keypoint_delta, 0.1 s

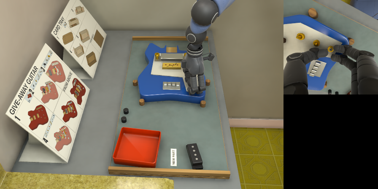R 173 852 973, 1 100 0, 25 0 -97, 10, tips 0 -19 159, 15 16 160, -15 11 160. Base. Camera 911, -3 67 74, 100 5 0

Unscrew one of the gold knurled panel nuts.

R500500500501500496499500505t500502499i500498499m500500499 B500500500
